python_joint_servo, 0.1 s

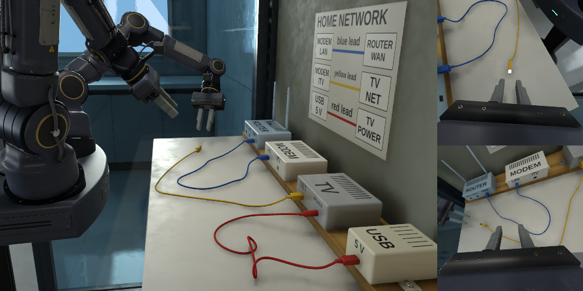R joints -48 15 8 132 105 -41 122, 354 11 184, 66 16 -74, -8 -96 -28, 35. L joints 31 46 23 73 -7 82 54, 487 270 69, -28 -53 -80, -88 48 -1, 24. Torso joints 461. Base. Camera 252 -972 372, 22 93 -28, 97 -22 0
right.servo_j([-0.836, 0.254, 0.147, 2.302, 1.826, -0.711, 2.132])
right.gripper.move(0.035)
left.servo_j([0.545, 0.807, 0.396, 1.274, -0.129, 1.437, 0.943])
left.gripper.move(0.024)
torso.move(0.461)
base.move(0.000, 0.000, 0.000)

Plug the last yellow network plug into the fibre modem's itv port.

right.servo_j([-0.897, 0.296, 0.188, 2.270, 1.854, -0.762, 2.197])
